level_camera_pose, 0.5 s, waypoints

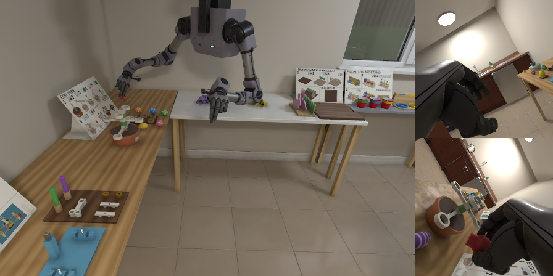R -520 533 1485, -29 83 -47, 29 -39 -87, 25, tips 15 26 124, 22 65 126, 5 65 125, -12 42 56, -28 39 51. L 39 438 973, -16 77 -62, -5 62 78, 41, tips 15 -19 124, 23 -75 126, 5 -74 125, -11 -40 66, -27 -38 59. Base. Camera 733, 2 48 88, 100 -4 0
R370633621471583453529461413025t500500500i500500500m500500500r500500500l500500500 L510609493484577438495562578041t500500500i500500500m500500500r500500500l500500500 B500500500

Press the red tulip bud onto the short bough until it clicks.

R380620597448551432564470429010t503529490i499484495m500486494r500499500 Li500499500m500499500
